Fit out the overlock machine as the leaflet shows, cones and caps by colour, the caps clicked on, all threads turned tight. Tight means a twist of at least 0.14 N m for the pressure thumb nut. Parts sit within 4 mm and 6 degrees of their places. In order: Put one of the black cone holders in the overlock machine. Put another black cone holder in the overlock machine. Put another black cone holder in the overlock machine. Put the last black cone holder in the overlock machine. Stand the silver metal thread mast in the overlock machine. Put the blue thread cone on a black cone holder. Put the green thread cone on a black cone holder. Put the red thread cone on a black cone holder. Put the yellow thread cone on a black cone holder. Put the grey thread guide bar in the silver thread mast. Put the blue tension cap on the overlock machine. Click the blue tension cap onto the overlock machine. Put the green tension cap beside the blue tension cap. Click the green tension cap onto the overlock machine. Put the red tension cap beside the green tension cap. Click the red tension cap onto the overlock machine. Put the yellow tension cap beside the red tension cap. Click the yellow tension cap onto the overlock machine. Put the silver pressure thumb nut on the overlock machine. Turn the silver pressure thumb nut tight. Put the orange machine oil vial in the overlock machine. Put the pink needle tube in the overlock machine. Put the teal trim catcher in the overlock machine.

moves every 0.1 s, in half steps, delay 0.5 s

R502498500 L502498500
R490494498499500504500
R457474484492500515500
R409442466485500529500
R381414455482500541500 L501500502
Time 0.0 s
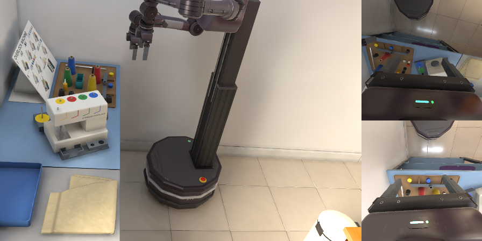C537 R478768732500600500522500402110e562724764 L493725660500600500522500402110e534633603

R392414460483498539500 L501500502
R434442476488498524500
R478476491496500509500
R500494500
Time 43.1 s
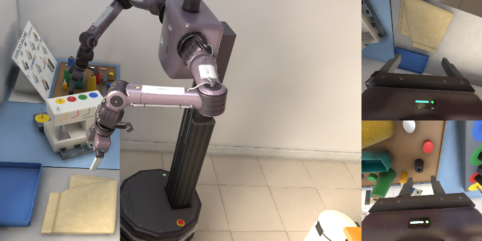C537 R403802678466594495512500401047e462685724 L461743494474597503527510404110e552662491

R502512500
R504524501
R504538501502500500500
R502546500
R504542501
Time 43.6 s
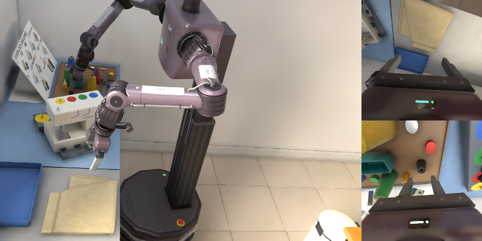C537 R403803679466594496511500401047e462685725 L461743494474597503527510404110e552662491

R502532500
R502520500
R502512500
hold
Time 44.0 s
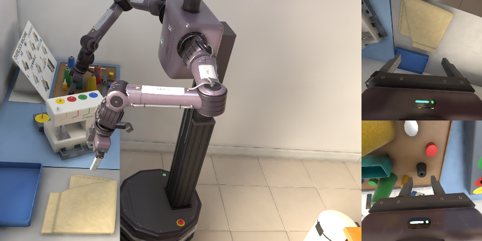C537 R403809679466594496511500401047e461690721 L461743494474597503527510404110e552662491

hold
R502498500500500500460
R502498500500500500460
R502498500500500500460
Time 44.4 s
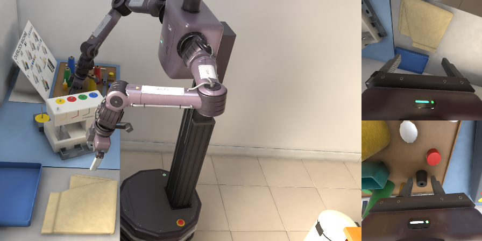C537 R403816678466594496511500401047e460693719 L461743494474597503527510404110e552662491

hold
R501498502500500500465
hold
hold
hold
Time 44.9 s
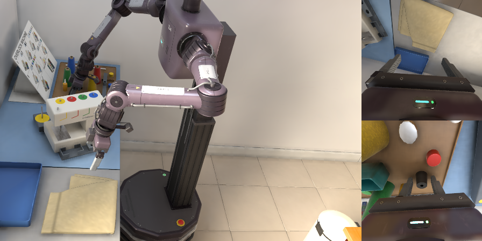C537 R403816679466594497511500401042e460693719 L461743494474597503527510404110e552662491

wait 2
R502484500e494488499
R501466496498498500500
R493450478498494500500
R486444456500490500500
R478446435502484500500
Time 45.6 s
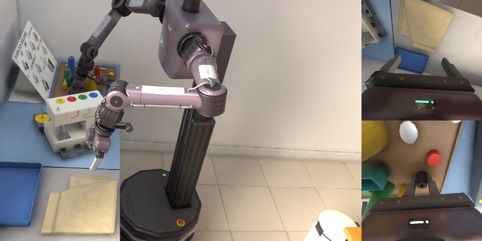C537 R403816679466594497511501401030e460693719 L461743494474597503527510404110e552662491

R476454420500480498500
R474458412500480500500e466492455
R473458413500480500500e464488450
R473456415500480500500
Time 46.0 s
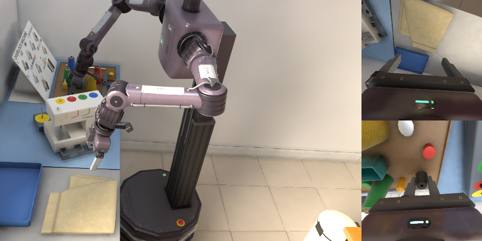C537 R402808675466594495514500401030e460689721 L461743494474597503527510404110e552662491

R473456413500480500500
R473460413500478500500
R473460413500478500500
R473464413500480500500e473488430
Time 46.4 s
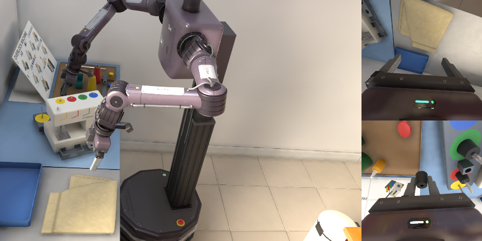C537 R395797655468594490531500405030e453686712 L461743494474597503527510404110e552662491

R473470413498480500500
R476486427500482500500
R483500441500486502500
R489508460500490502500
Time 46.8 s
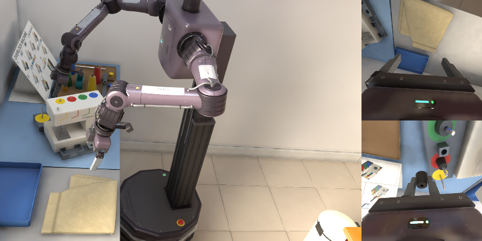C537 R389788636470594485546500411030e447684700 L461743494474597503527510404110e552662491

R495508478500494500500
R498504491498496500500
hold
R501498502
